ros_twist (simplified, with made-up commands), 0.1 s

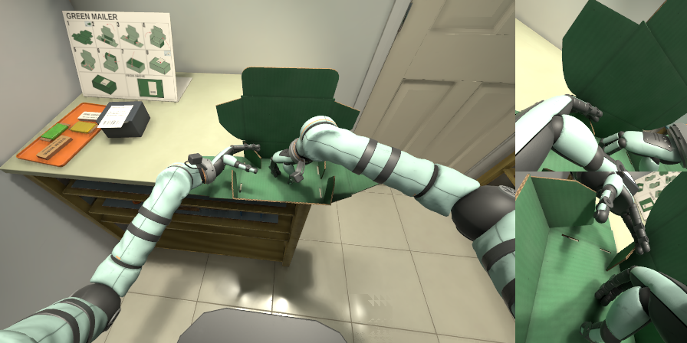R 518 -10 838, -8 -11 -99, 61 78 -14, 35, tips 13 16 104, 17 64 105, 3 63 105. L 521 69 906, 4 -100 -9, -99 -5 15, 79, tips 13 7 104, 18 -86 105, 8 -84 105. Base. Head 7 43. Camera 151 9 1329, 61 9 -79, 12 -99 -2

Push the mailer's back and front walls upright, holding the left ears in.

right_twist: {linear: {x: -0.003, y: -0.003, z: 0.017}, angular: {x: 0.00, y: 0.00, z: 0.00}}
right_gripper: {position: 0.042}
right_thumb: {thumb_x: 0.000, thumb_y: 0.000, thumb_z: 0.000}
right_index: {index_x: 0.004, index_y: -0.019, index_z: 0.007}
right_middle: {middle_x: 0.000, middle_y: 0.000, middle_z: 0.000}
left_twist: {linear: {x: 0.000, y: 0.000, z: 0.000}, angular: {x: 0.00, y: 0.00, z: 0.00}}
left_gripper: {position: 0.080}
left_thumb: {thumb_x: 0.000, thumb_y: 0.000, thumb_z: 0.000}
left_index: {index_x: 0.000, index_y: 0.000, index_z: 0.000}
left_middle: {middle_x: 0.000, middle_y: 0.000, middle_z: 0.000}
cmd_vel: {linear: {x: 0.000, y: 0.000}, angular: {z: 0.00}}
head: {pan: 0.00, tilt: 0.00}
